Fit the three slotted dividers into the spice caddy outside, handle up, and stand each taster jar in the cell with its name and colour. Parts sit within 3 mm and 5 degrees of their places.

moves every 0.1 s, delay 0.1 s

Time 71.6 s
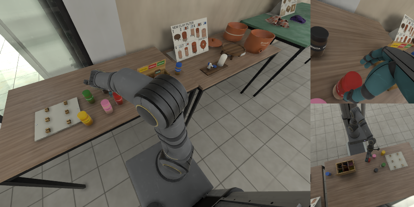C553 R438622361481598506532500595065t513500604i518578605m504578605e498548285

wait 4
R501499501
hold
hold
R501500501
hold
hold
R500507501t500506500i500495500m500495500
R500513501i500490500
R500518501t500506500i500495500m500495500
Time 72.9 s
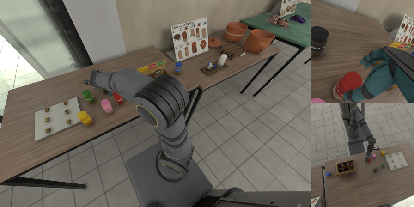C553 R438622361481598506532500595064t513501604i518578605m504578605e498548285

R500518500t499505500i500496500m500495500
R501512500t499505500i500497500m500495500
Rt500504500m500499500
R501502501t501517499i499489499m500495500
Rt500505500i500497500m500498500
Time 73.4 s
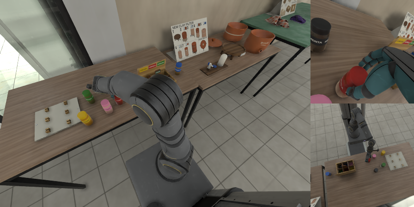C553 R438628361481598506532500595047t513509604i518569605m504570605e496549286

Rt500498500i500501500
Rt501504500i500494500m500494500
Rt501502501i501491502m499489502
Rt501511500i500481495m500482493
Rt501510500i501480495m500482493
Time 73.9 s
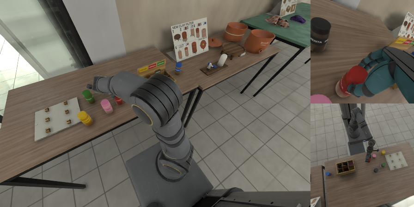C553 R438628361481598506532500595037t513514605i518563606m504564606e496549286

Rt502525498i500483495m501482492
Rt502529497i500490498m501483491
Ri499493499m501483491
hold
Rt500530496
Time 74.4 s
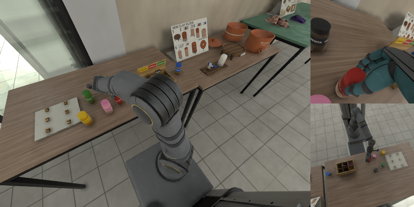C553 R438628361481598506531500595034t515509607i520555605m505555603e496549286

hold
hold
R500488501
R502473502
R508456507501502501500
